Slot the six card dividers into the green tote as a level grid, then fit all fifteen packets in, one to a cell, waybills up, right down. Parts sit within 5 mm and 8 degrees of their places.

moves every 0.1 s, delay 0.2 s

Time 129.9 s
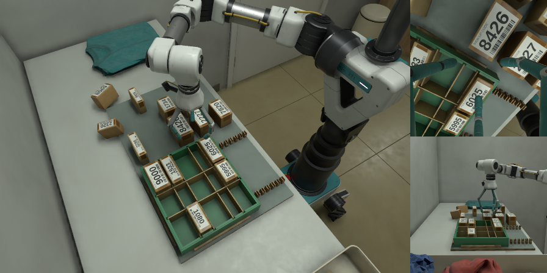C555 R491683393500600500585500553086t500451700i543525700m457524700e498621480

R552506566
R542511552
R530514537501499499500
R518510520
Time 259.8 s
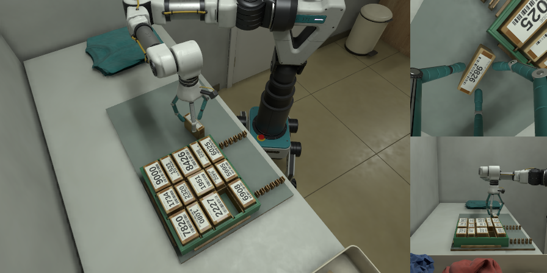C555 R487693406500600500424500435046t500473700i526515700m473515700e442630482

Rt500512498i492494499m508494498
Rt500516497i490491498m511492497
Rt500519495i488489497m513489496
Rt500521494i487486495m514486495
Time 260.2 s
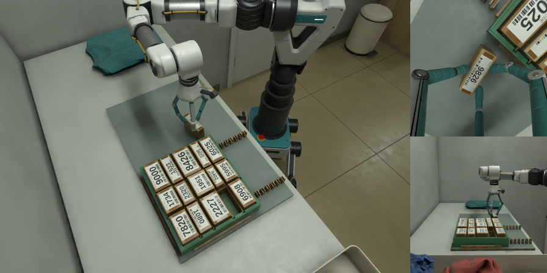C555 R487693406500600500424500435039t500477701i523515701m477515700e442630482

Rt500522493i487484494m514483494
hold
hold
R501489501
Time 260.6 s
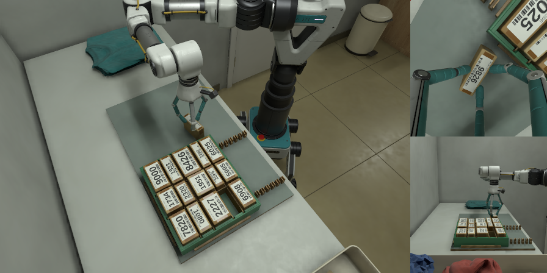C555 R487693406500600500424500435037t500478701i522514700m479515700e442630482

R501478501
R502461500
R502451500
R502451501
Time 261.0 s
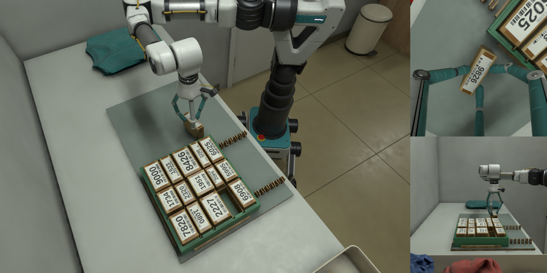C555 R487690406500600500424500435037t500478701i522514700m479515700e442629482

R501459501
R501473502
R501485501
hold
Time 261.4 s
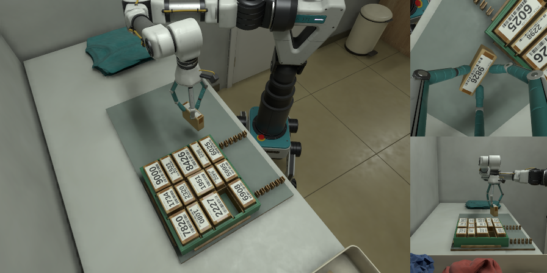C555 R487675406500600500424500435037t500478701i522514700m479515700e443628478

hold
hold
hold
R504492494500501500500
R508486484
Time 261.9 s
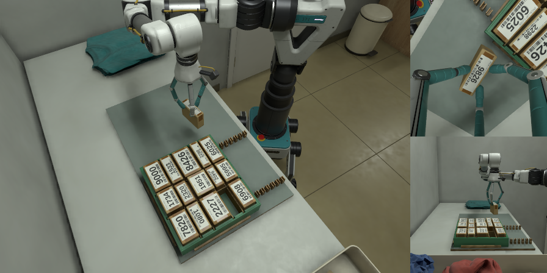C555 R487673406500600500424500435037t500478701i522514700m479515700e443628478

R515483466499502499500e504495461
R522484450499504499500e508493446
R527489436498505499500e513493436
R531493428497505499500e518495431
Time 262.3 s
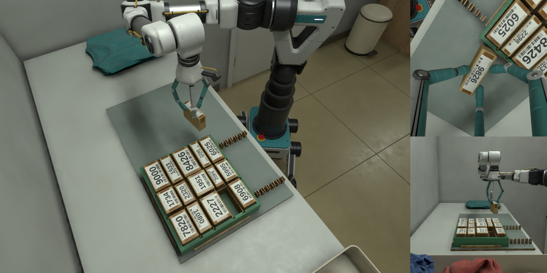C555 R490670400501600500423500436037t500478701i522514700m479515700e443628472

R532497423497506499500e522496432
R533498422497506498500e527496433
R533498421496506498500e530495437
R533499421496506498500
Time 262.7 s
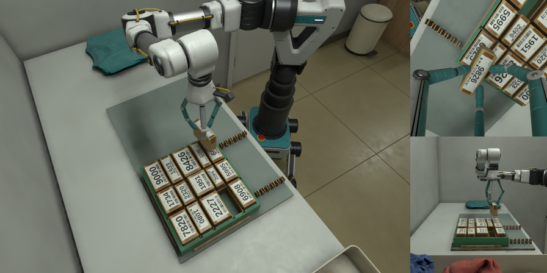C555 R499668377502600498420501441037t500478701i522514700m479515700e449626449

R533499422496506499500
R532499425496506499500
R528500435496505499500
R522502449
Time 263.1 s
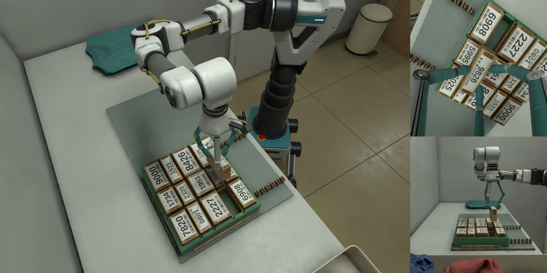C555 R510668351504600495416501446037t500478701i522514700m479515700e460624428

R514512468497502500500
R507522483
R503527494498501500500
R501524499
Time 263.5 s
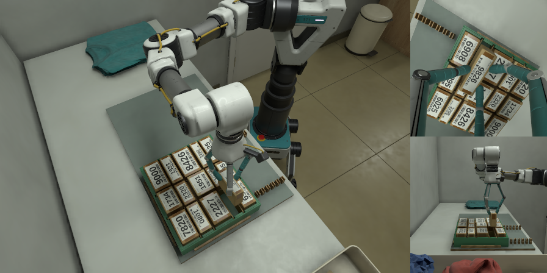C555 R517671335505600493414500450037t500478701i522514700m479515700e472624415

R501516501
hold
hold
hold
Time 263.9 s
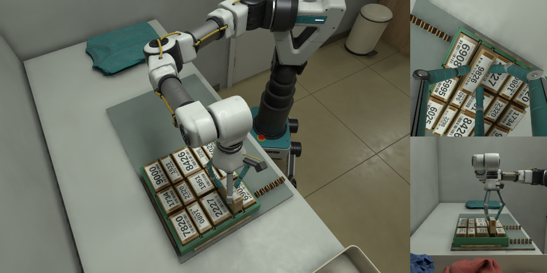C555 R517678334505600492413500450037t500478701i522514700m479515700e471627415

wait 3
R501504501
R501508501
R500509502
R500506503500500499500
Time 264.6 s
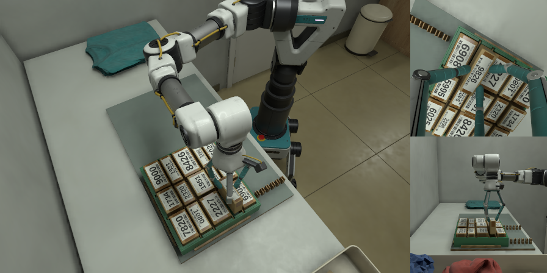C555 R517678334505600492413500450037t500478701i522514700m479515700e470627415

R500505503
R501507502501500500500
R503511498503500502500
R505514495506500504500
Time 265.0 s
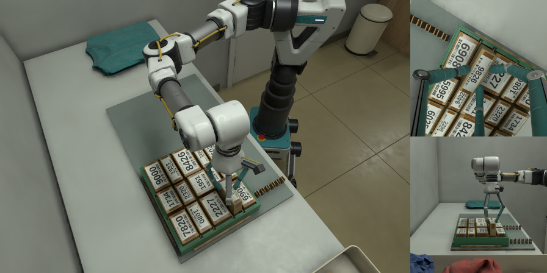C555 R517682335506599492413501450037t500478701i522514700m479515700e470629416

R506515494507500505500
R505515495507500504500
R503512497
R502510499
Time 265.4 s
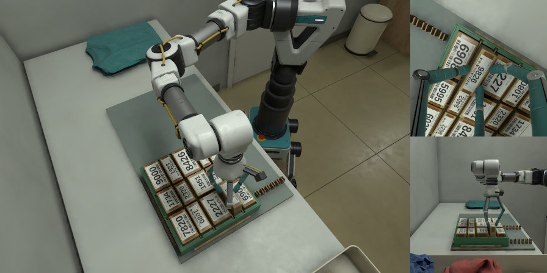C555 R517686333503600497413501450037t500478701i522514700m479515700e473629413

hold
R501502501
hold
hold
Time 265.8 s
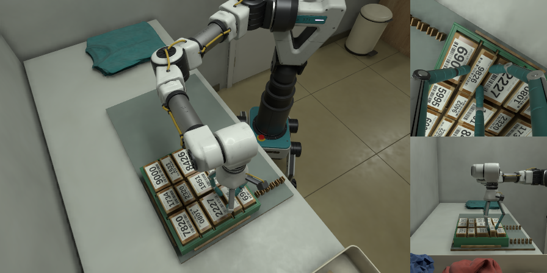C555 R518690333501600501413501450037t500478701i522514700m479515700e476630410

Rt500502499i500498500m500498500
Rt500501500i500499500m500499500
R501498501t500500499i501500500m499500500
Rt500501500i501500500m499500500
Rt500500499i501501500m498501500
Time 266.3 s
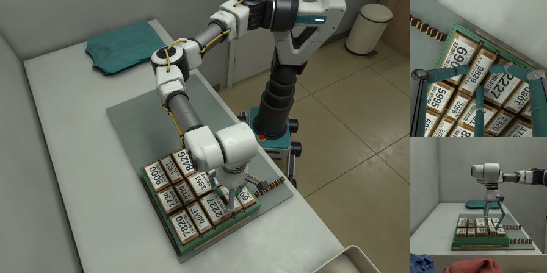C555 R518690333501600501413501450039t500475701i522515700m478515700e476631410

Rt500499500i502501500m498501500
Rt500494500i505503500m495503500
Rt500488499i511505499m489505499
Rt500484499i517508499m483507499
Rt500485499i516508499m484507499
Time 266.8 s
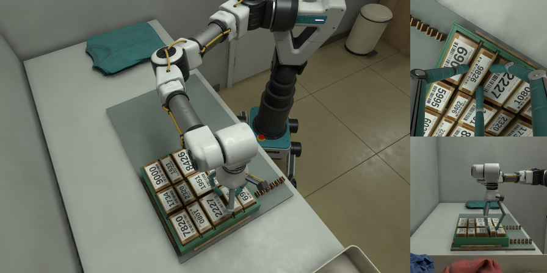C555 R518690333501600501413501450044t500473701i524516700m476516700e476631410

Rt500485500i514507500m486507500
Rt500485500i513507500m487508500
Rt500484500i514508501m486508501
Rt500483500i515509500m484509500
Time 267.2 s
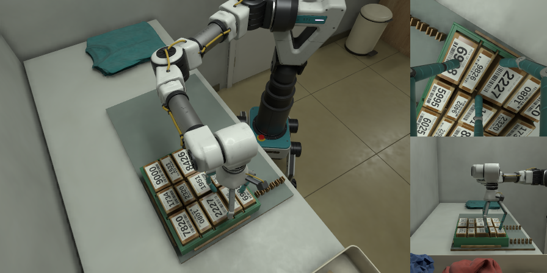C555 R518690333501600501413501450089t500451700i545526699m455526699e476631410

Rt500483500i515509500m477513500
Rt500484500i513508500m470516498
Ri507504500m467517497
Rm465517494
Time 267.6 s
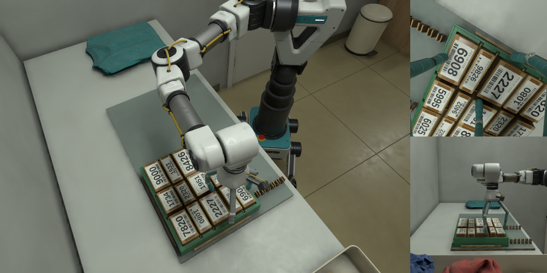C555 R518690332501600500414501450119t500431700i561536700m450531700e476630410

Rm464517492
R496500505m462517490
R498496507m459518489
R506482512m457519487
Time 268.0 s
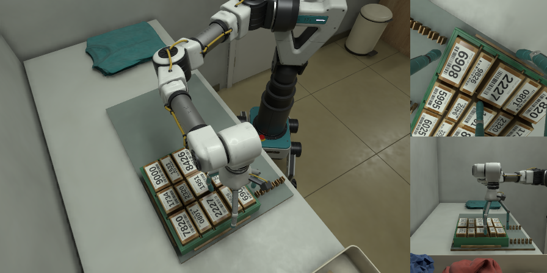C555 R520689332501600500414501449136t500421700i568540700m445535703e476630410

R516467519m455519486
R529451527m455517485
R543439531m504497501e507465497
R550441532500500501500m527487509e510457497
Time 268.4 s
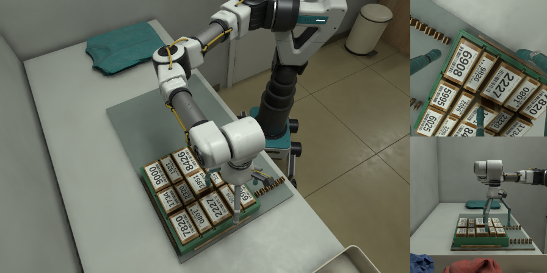C555 R522684335500600500414501450164t500421700i568540700m405552692e476627410

R549452532m530486510e511459497
R538472526e508474498
R527489519
R515499511m503499500
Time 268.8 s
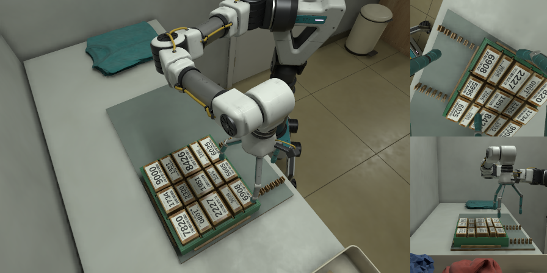C555 R534667344500600499413500450150t500421700i568540700m425542698e478617410

hold
hold
hold
hold
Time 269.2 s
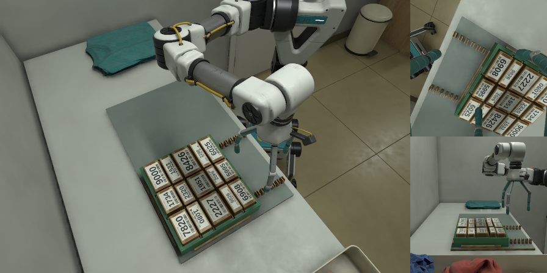C555 R541665348500600500413500450144t500421700i568540700m432539700e480614409

hold
hold
hold
hold
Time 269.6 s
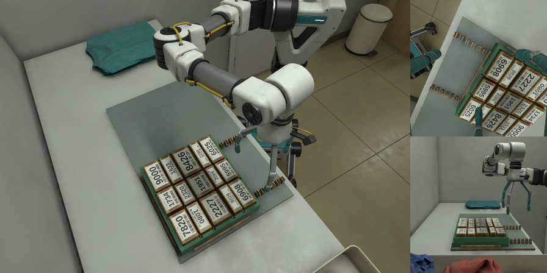C555 R541665349500600500413500450144t500421700i568540700m433539699e480614409

hold
hold
hold
hold
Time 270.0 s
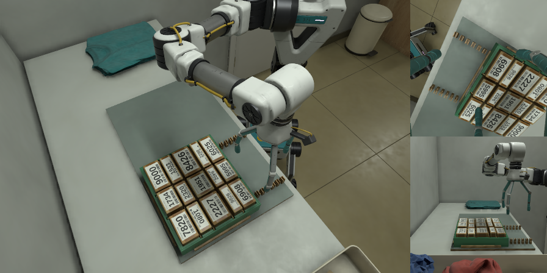C555 R541665349500600500413500450144t500421700i568540700m433539699e480614409

done
